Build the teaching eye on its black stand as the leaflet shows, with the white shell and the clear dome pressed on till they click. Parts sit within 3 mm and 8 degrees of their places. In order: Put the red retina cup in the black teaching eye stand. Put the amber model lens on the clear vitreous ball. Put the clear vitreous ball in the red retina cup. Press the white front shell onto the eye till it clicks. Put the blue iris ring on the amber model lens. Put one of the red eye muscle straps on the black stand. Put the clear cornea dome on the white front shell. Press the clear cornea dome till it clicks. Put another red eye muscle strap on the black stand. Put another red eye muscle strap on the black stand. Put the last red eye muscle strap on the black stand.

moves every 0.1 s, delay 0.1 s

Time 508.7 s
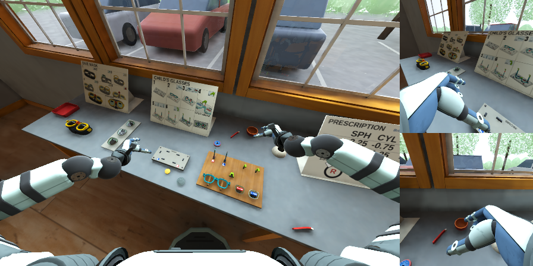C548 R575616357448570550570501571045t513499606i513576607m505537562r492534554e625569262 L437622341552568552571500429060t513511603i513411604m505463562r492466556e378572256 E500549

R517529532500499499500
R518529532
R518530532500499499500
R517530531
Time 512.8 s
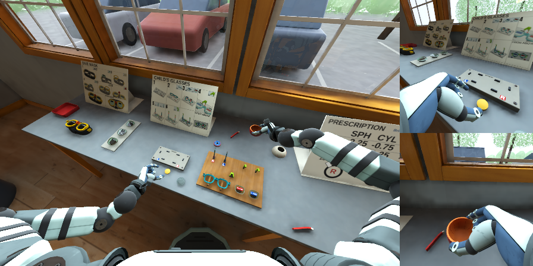C548 R577624367446572545569507572040t513507605i513580606m505538554r492535548e621570272 L454648320561567543559499419030t513490605i513431605m505463562r492466556e381589258 E500549

R485466461500500498500 L500500498501499500500t501475495i502526494m500500498r500500498
R485467462501501497500 Lt500499500i500501500m499500500r500501500
R484467462503501497500e503494492 L500499500t499504500i499494501m500500501r500500501
R485469463504500497500e502493495 Lt500511502i499486503m500500501r500500501
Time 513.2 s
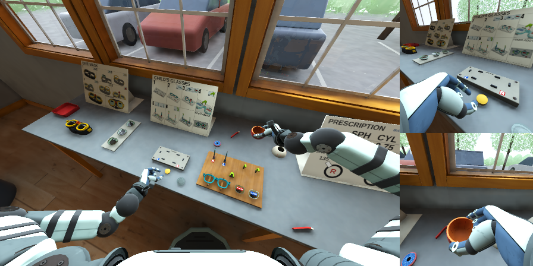C548 R571610352449572546570504571040t513507605i513580606m505538554r492536548e624566265 L454649320560567545560500420012t513479603i514444604m505464562r492467555e383593260 E500549

R491480475
R497492491 Lt500502500i500498500
R499499498
R499499500500500499500
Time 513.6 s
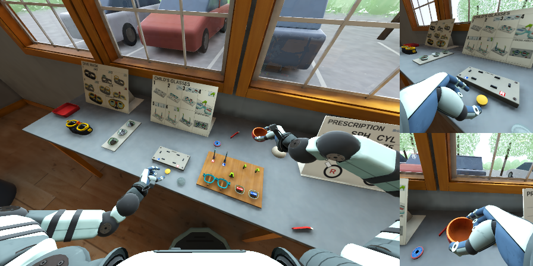C548 R568604344450572548570500572040t513507605i513580606m505538554r492536548e625564263 L454649321560567545560500420025t513486605i513434606m505463562r492466556e383593261 E500549

hold
R500499499500500500500
hold
hold
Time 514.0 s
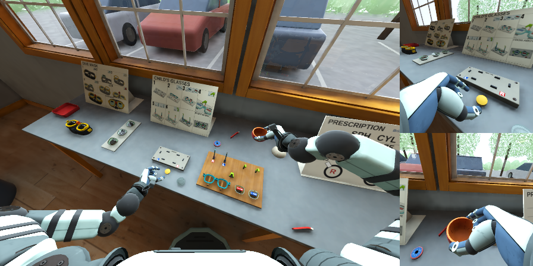C548 R568604344450572548570500572040t513507605i513580606m505538554r492536548e625564263 L454649320560567545560500420025t513487604i513435605m505463562r492466556e383593260 E500549

L509506506
L517513513
L516517512
L509516507500500501500
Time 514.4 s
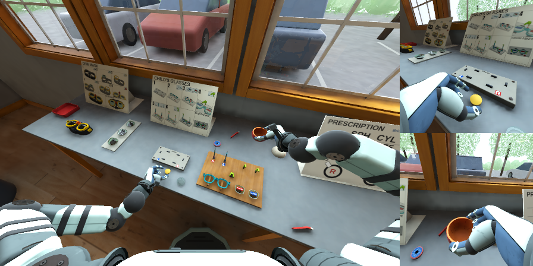C548 R568604344450572548570500572040t513507605i513580606m505538554r492536548e625564263 L459653324560567545560500420025t513487604i513435605m505463562r492466556e386596265 E500549

L504510502
L501503499
R499499498
hold
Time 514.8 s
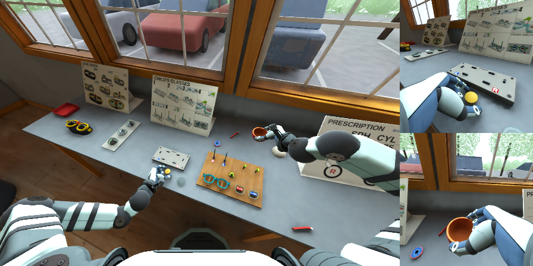C548 R568604344450572548570500572040t513507605i513580606m505538554r492536548e625564263 L460656326559567545560500420025t514486604i513434605m505463562r492466556e389600268 E500549

Lt498499500i499502500
Lt499497500i500503500
L500501499t499492499i500507499m500500498r500500498
Li500508499m500500497
Lt499493499i500507499r500500497
Lt499495499i500505499m500500497
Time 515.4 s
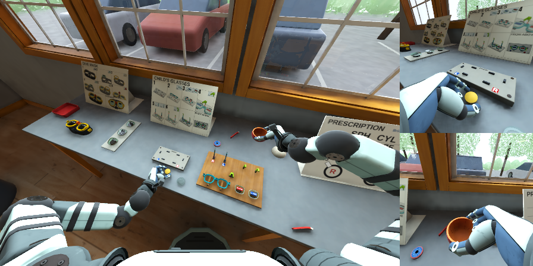C548 R568604344450572548570500572040t513507605i513580606m505538554r492536548e625564263 L460656326559567545560500420017t514481604i513439605m505463561r492466554e389600268 E500549

Lt499495500i500505500r500500498
Lm500500497r500500498
Lr500500498
L500499498t499494499i500506499m500500497r500500498
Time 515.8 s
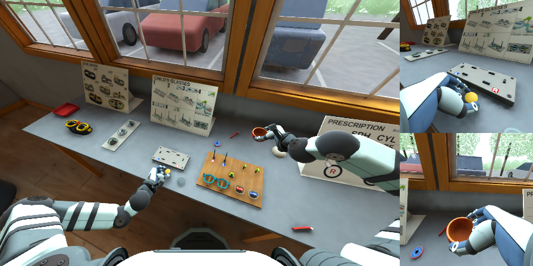C548 R568604343450572548570500572040t513507605i513580606m505538554r492536548e625564263 L460656326559567545560500420013t514478604i513442605m505463557r492466551e389600268 E500549

L499491498i500507499r500499498
L497481500t499495499i500506499m500499498
L489471506502503499500t500497499i500504499m500499500r500499499
L481466512503506498500m500500501r500500501
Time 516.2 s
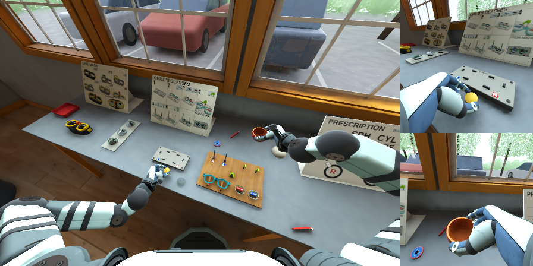C548 R568604343450572548570500572040t513507605i513580606m505538554r492536548e624564263 L460651326559567544560500420013t513478604i513442605m505463554r492465549e387597267 E500549

L474464515502505499500m500500502
L471464517
L471463518499497501500t501495499m500500501
L471463518497492501500t501496500
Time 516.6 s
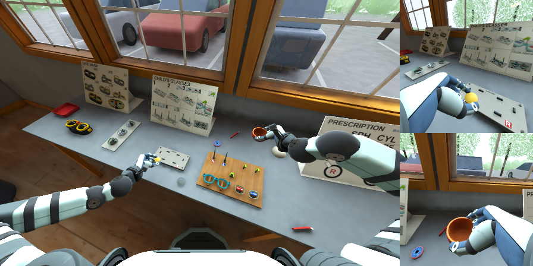C548 R568604343450572548570500572040t513507605i513580606m505538554r492536548e625564263 L449636333562565544556502417013t513479604i513442605m505463556r492465550e379581257 E500549

L472465517497487501500
L475469515498485500500m500500501
L484480509499489500500t500495499
L494493503t500494499i501505499
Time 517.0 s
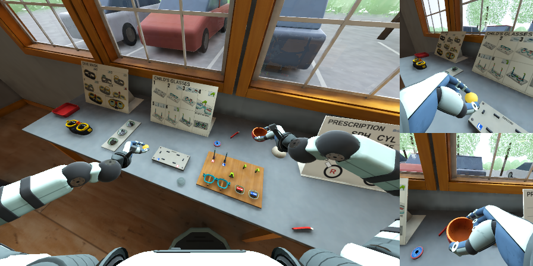C548 R568604343450572548570500572040t513507605i513580606m505538554r492536548e625564263 L438622341554566552570500428013t513479604i513442605m505463557r492465550e377573253 E500549

Lm500500499
Lt500496499i501504499
Lm500501500
Lm500500501 B492498499
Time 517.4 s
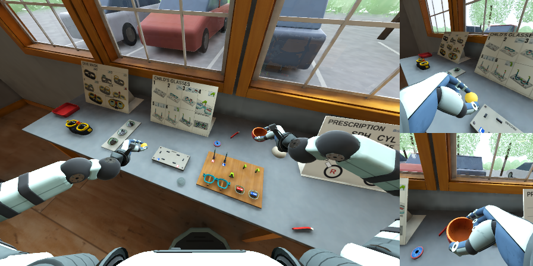C548 R568604343450572548570500572040t513507605i513580606m505538554r492536548e625564263 L437622341552567553571500430013t513478604i513442605m505463556r492465550e378572255 E500549

B478495497
B463492495
B451490494
B445488493
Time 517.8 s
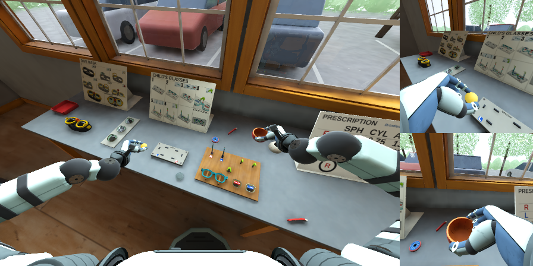C549 R568604342451572548570500572040t513507605i513580606m505538554r492536548e625564263 L437622339552567552571499430013t513478604i513442605m505463557r492465550e377572254 E500549

B444488493
B450490493
B458492494
B472494496
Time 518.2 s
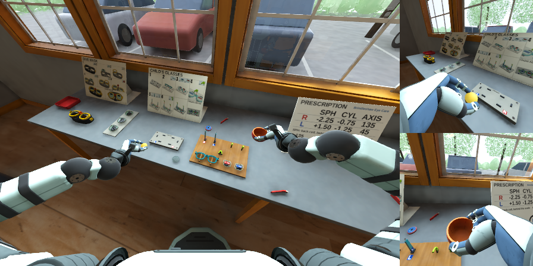C548 R567604344450572549570500572040t513507605i513580606m505538554r492536548e624564267 L437621342552567553571500430013t513478604i513442605m505463557r492465550e376572258 E500549

B487497499
B497497499
B500492498
B498485497
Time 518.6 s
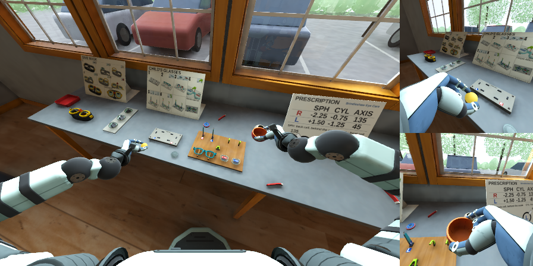C548 R568604344450572548570500572040t513507605i513580606m505538554r492536548e625564264 L437622341552567553571500430013t513478604i513442605m505463557r492465550e378572255 E500549

B496478495
B495472493
B494466492
B492460491
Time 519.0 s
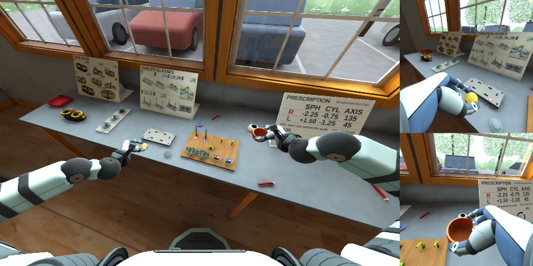C548 R568604343450572549570500572040t513507605i513580606m505538554r492536548e623564263 L437621341552567553571500430013t513478604i513442605m505463557r492465550e376572255 E500549

B491455490
B491450488
B490446487
B489442486
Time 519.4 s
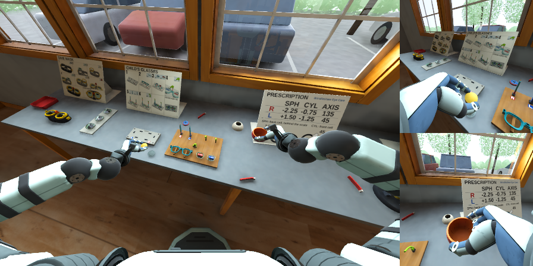C548 R568604343451572548570500572040t513507605i513580606m505538554r492536548e622564264 L437622341553567552571500429013t513478604i513442605m505463557r492465550e375572254 E500549

B488438486
B488434485
B487432484
B487430483
